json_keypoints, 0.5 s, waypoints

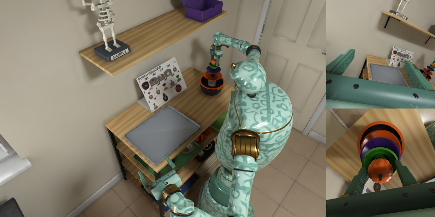R 245 -711 286, 1 0 -100, -60 80 -1, 62. L 382 421 498, 70 -71 -7, -69 -70 16, 110. Base. Camera 182 870 1289, 22 -68 -70, -96 -27 -4
{"right": {"points": [243.7, -710.6, 406.3, 269.7, -743.8, 286.6, 220.2, -677.8, 286.0]}, "left": {"points": [298.1, 506.5, 506.9, 337.4, 375.8, 509.2, 427.4, 467.2, 487.7]}, "base": [0.0, 0.0, 0.000]}

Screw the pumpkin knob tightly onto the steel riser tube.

{"right": {"points": [244.1, -710.3, 406.7, 284.8, -698.8, 287.1, 205.7, -722.3, 286.3]}, "left": {"points": [298.3, 506.6, 506.9, 337.6, 375.9, 509.2, 427.6, 467.3, 487.7]}}
